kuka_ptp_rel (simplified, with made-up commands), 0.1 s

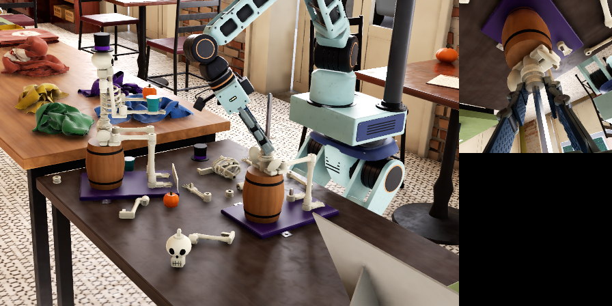R joints -28 40 -27 92 35 87 20, 420 170 210, -51 29 -81, -50 -86 1, 29. Torso joints 309. Base. Camera 1370 1296 741, -56 -75 -36, -81 59 4

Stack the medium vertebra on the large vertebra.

PTP_REL {A1 0.01, A2 -0.03, A3 0.01, A4 0.05, A5 0.01, A6 -0.02, A7 -0.04}
GRIP(38.9)
